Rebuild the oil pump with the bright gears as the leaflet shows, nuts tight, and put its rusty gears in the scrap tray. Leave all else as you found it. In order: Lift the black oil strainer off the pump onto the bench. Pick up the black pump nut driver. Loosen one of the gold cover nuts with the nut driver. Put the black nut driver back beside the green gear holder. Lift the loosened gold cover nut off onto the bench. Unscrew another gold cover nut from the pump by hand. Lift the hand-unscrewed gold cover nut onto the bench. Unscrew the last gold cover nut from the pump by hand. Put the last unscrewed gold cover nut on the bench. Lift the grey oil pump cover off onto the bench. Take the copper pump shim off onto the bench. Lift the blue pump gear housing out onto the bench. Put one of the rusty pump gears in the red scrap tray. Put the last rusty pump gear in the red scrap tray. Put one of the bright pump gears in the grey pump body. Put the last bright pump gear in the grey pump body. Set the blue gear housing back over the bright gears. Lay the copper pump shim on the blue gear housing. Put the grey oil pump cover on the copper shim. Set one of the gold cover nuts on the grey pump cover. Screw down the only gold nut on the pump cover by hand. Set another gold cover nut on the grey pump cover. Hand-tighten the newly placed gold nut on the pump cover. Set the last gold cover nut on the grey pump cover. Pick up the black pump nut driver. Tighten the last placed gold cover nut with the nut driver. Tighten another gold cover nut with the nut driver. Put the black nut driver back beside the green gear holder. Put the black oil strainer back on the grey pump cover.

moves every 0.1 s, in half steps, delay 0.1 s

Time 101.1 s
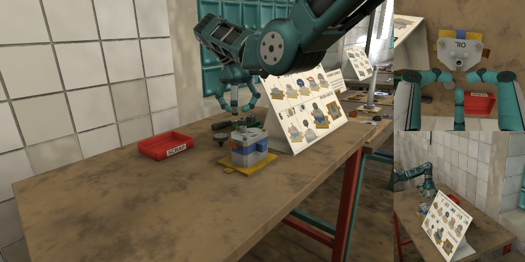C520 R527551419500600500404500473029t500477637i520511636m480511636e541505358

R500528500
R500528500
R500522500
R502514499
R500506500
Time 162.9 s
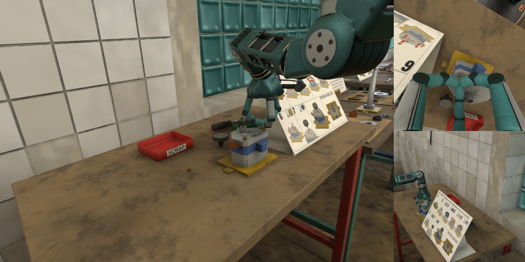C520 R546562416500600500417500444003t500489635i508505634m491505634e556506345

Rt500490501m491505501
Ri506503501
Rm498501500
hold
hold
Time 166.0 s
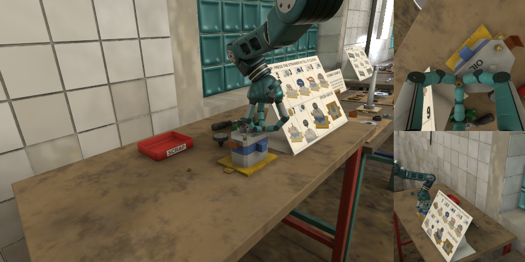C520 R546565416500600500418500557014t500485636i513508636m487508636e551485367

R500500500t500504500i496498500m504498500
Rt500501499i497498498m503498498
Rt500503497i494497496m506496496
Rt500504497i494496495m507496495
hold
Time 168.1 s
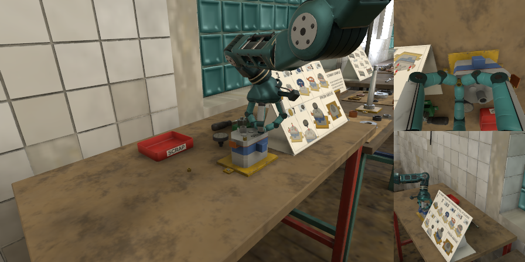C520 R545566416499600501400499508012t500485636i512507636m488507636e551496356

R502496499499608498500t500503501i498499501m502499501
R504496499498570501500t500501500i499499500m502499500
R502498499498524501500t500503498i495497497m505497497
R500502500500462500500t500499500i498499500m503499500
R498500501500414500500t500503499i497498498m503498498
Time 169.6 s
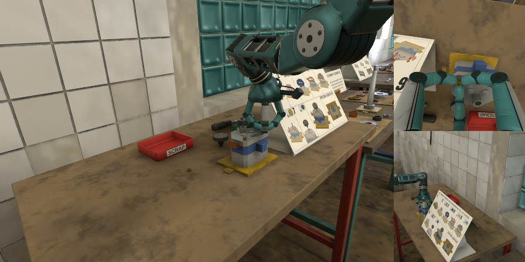C520 R546565416499600500401499488012t500485636i512507635m488507636e552500353

R501500502499614498500t500499500m498501500
R503498501499606498500t500503500i498499501m502499500
R502496499499570498500t500505500i497498501m504498500
R502498499500524500500m504498501
R500500500500462500500t500501499i498499499m502499499
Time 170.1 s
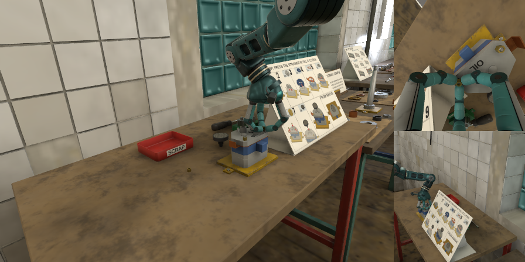C520 R546565416500600500417500555008t500487636i511506637m489506636e551486366

R500500500500414500500t500503497i495497496m505497496
R499500498500390500500t500506496i491495493m508496493
R501500497500386500500t500507496i491495493
R502500499500386500500
R502498499502394499500t500505497i494496496m506497496
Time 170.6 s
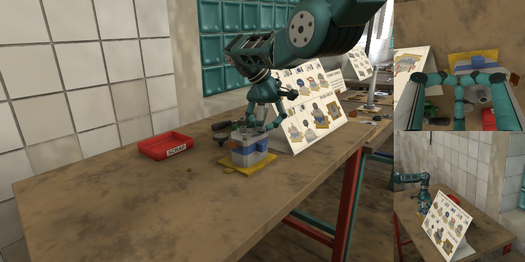C520 R546565416499600499404499471006t500488635i510506635m491505635e553502350

R502498499502430499500t500501499i498499499m502499499
R500498500502476499500t500499500i501500500m500500499
R500500500501538502500t500498500m499500500
R500500500501584502500t500497500i502501500m499501500
R498500501500608500500t500497500i502501500m498501500
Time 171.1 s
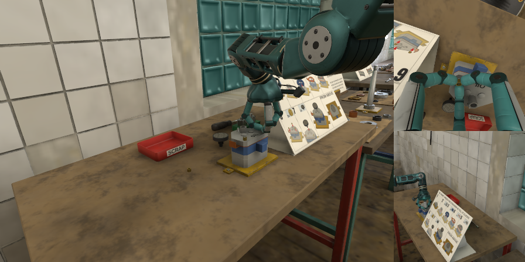C520 R546565416499600500405499469010t500486636i511506636m489506636e554503349

R499500503499614498500t500497500i502501500
R501500502498614501500t500499500
R503498501500608500500t500503501i498499501m502499501
R503496498499570498500t500505501i497498501m503498501
R502496499499524498500i496498500m504498500
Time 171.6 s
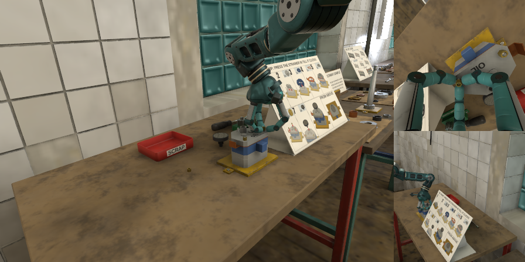C520 R546565416500600500416500555010t500486636i511506637m489506637e551486366

R500500500498462501500t500505500i495497500m504497500
R498500501499414503500t500501499i497498498m502499498
R499500498501390502500t500504496i494496494m505497495
R499498498502384499500t500507494i490494491m509495492
R502496499502386499500t500508494m510494492
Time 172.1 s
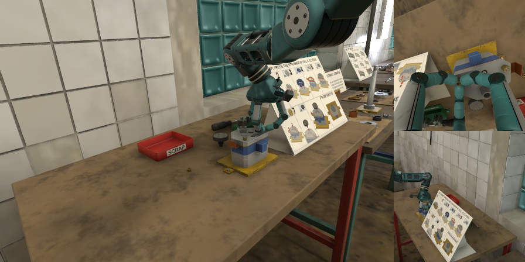C520 R545565416499600499400499491006t500487637i509505636m490506636e552499354

R501494502502392499500
R501490502502430499500
R501488502
R500490500
R500492500
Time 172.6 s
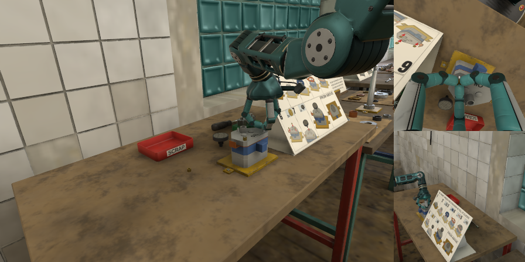C520 R546563416500600500417500444005t500488636i509505636m491505636e555506345

R500496500500500500500
hold
R501500497
hold
R501498497
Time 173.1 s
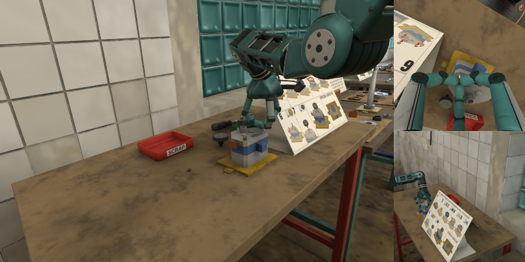C520 R546562416500600500417500444005t500488636i509505636m491505636e556506345

R504488495500502500500
R513476487500504500500
R532482469500508500500
R550498449500512500500
R565524432500518500500
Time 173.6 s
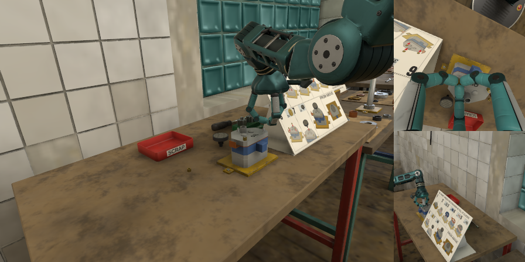C520 R551559410500600500415500448005t500488636i509505636m491505636e559510339

R567544428500520500500
R559568438497520499500
R543584454497518499500
R525586473500512500500
R513578484500508500500
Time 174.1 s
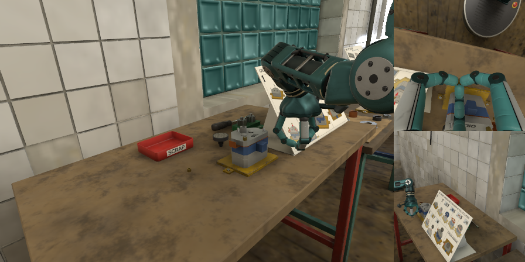C520 R564576396499600499408499462005t500488636i509505636m491505636e566516326

R505560494
R503544498
R502530499
R500520500
R500514500
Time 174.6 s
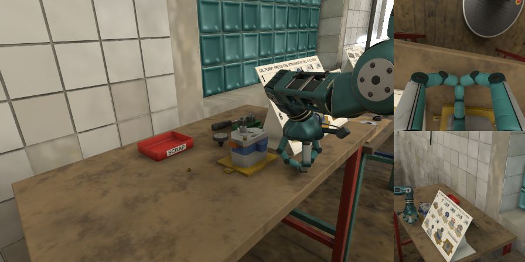C520 R565587395499600499407499463005t500488636i509505636m491505636e566516327

R498510501
R500506500
hold
hold
Rt500504498i495497497m505497497
Rt500500501i499500500m501500500
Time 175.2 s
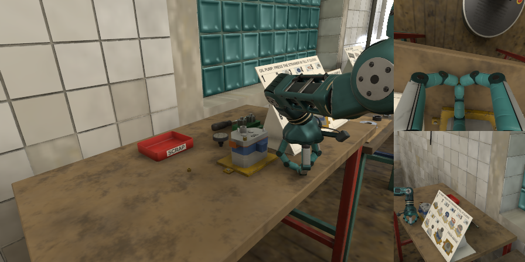C520 R565589395499600500407499463005t500488636i509505636m491505636e566516327

Rt500499500i501500500m499500500
Rt500498500i501501500m498501500
Rt500497499i502501499
Rt500497500i503501500m498501500
Rt500491500i509505500m491505500
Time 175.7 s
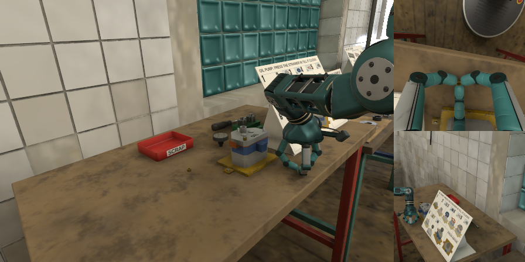C520 R565589395499600500407499463010t500485636i511506636m489506636e566516327

Rt500487501i511506500m487508500
Rt500487501i511506500m487508500
Rt500490501i506503500m492505500
Ri501501501m499500501
Rm503499501
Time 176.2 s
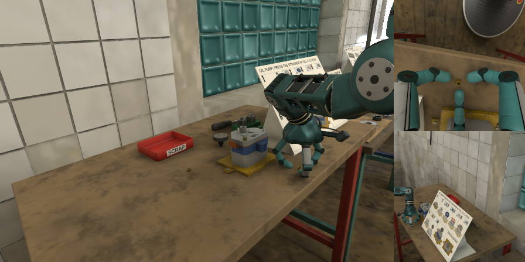C520 R565589395500600500407499463039t500471636i522513636m476514636e566516327

Rt500494501m501499501
Rt500501500m502499500
Rt500503500
hold
hold
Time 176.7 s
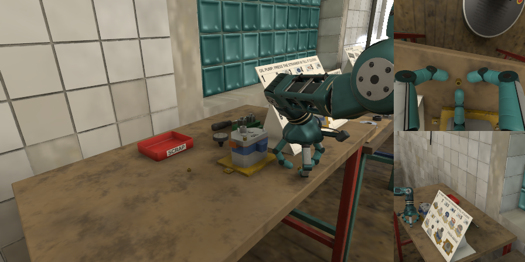C520 R565589395500600500407499463036t500470636i522512636m478513636e566516327

Rt500501500i499500500
Rt500504499i495497498m505497498
Rt500507497i491495495m509495495
Rt500508497i490494494m510494494
R500500500t500501502i504502502m496502502
Rt500498503
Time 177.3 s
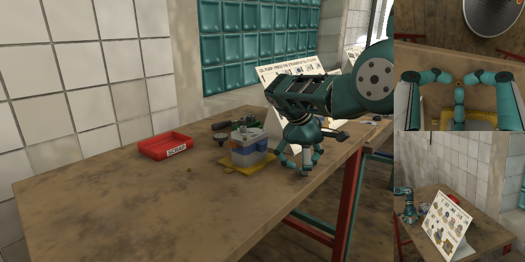C520 R565589395499600499407499463017t500479633i513507632m487508632e566516327

hold
hold
Rt500498501
hold
R500494500t500504501i496498501m504498501
R500482500t500504499i496498498m503498498
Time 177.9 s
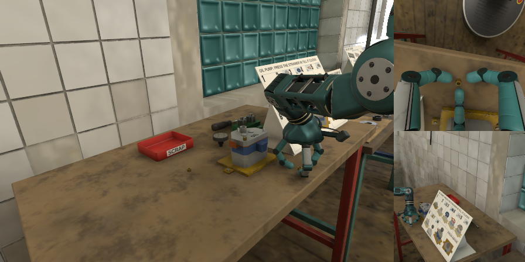C520 R565589395500600500407499463031t500476636i521512636m479512636e566516327

R498464501500504500500t500507497i492496496m507496496
R498448501500506500500t500508495i490494493m510494493
R492432503500510500500t500498501i501500501m499500501
R486418505500514500500t500500501i499499501m501499501
R471410510500522500500t500496503i505503504m496503504
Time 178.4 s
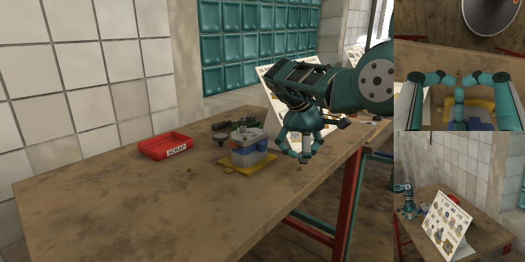C520 R564576395499600500405499468016t500482634i513508633m486508633e565516327

R452412515500528500500m498501503
R433424522500528500500t500499501
R414446527504522502500i501501501
R404468529507516503500
R399486530506510505500
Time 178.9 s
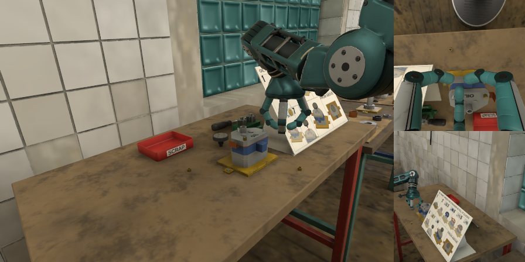C520 R549558400499600503401499489021t500481636i517510636m484509637e556510338

R405496528502506503500
R416500526497504502500
R431498523494506499500
R451498516496508501500
R468500510497510499500
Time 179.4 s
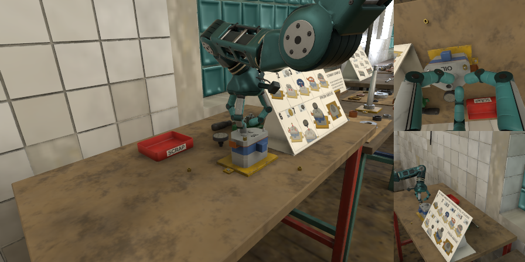C520 R527557407498600502400499495022t500481636i517510636m484509637e544500349

R479500505496510498500
R489498502496506498500
hold
hold
hold
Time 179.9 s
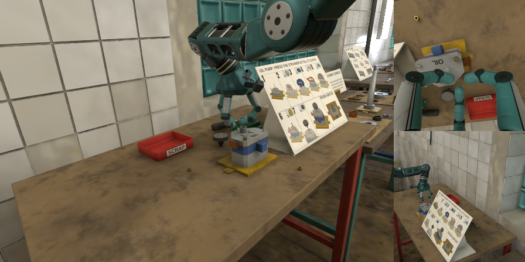C520 R524557408500600500400500501022t500481636i517510636m484509637e541496352

B496500500
B486500499
B476500498
R504496495 B475500497
hold
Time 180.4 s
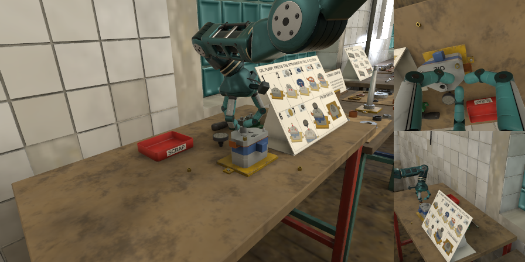C520 R528557402500600500400500501022t500481636i517510636m484509637e546496346

hold
hold
hold
hold
hold
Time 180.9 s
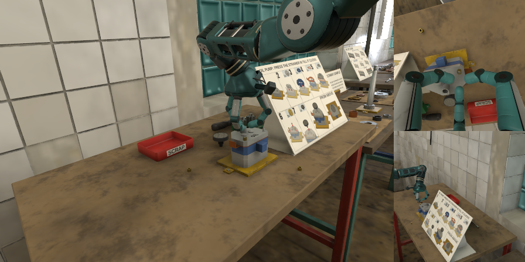C520 R528558403500600499400500501022t500481636i517510636m484509637e546496346

hold
hold
hold
hold
hold
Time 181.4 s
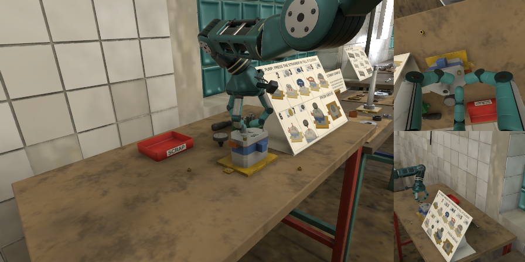C520 R529557402499600500400499501022t500481636i517510636m484509637e546496345

R499510498
R501518497
R499520498
R498516501
R498512501
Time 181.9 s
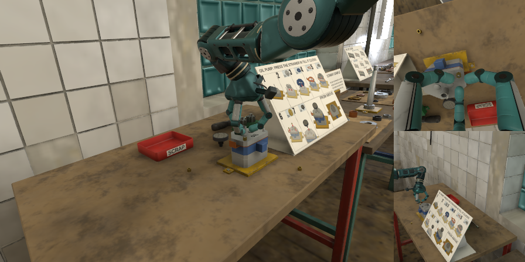C520 R529560401499600500400499501022t500481636i517510636m484509637e546495346

R498508501
R500504500
hold
hold
hold
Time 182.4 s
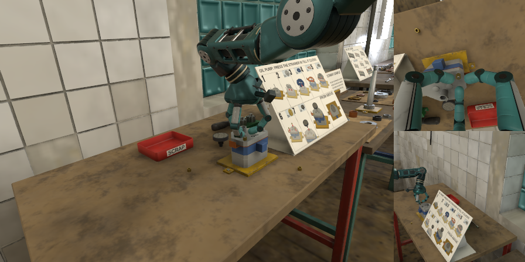C520 R529561402499600500400499501022t500481636i517510636m484509637e546495346

R500502500499508498500
R501502502499516498500
R503502501500524500500
R502504499500528500500
R502504499500530500500
